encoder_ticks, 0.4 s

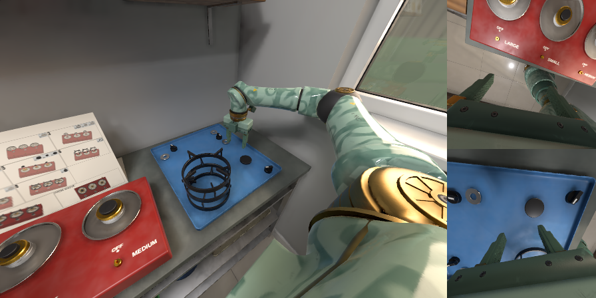R joints 100 66 -98 87 -120 101 65, 495 -441 117, 0 0 -100, -97 -25 0, 66. L joints 158 73 -131 122 155 -121 86, 357 354 283, 0 0 -100, 0 -100 0, 110. Torso joints 332. Base. Head -41 40. Camera 133 -55 518, 58 -50 -64, -65 -76 0
3181,2802,931,3040,684,3201,2783,66,3847,2878,563,3435,3807,669,3028,110,332,0,0,2048,1586,2502

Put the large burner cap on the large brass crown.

3181,2802,931,3040,683,3202,2783,66,3848,2879,563,3435,3807,669,3028,110,332,6,11,1987,1586,2502
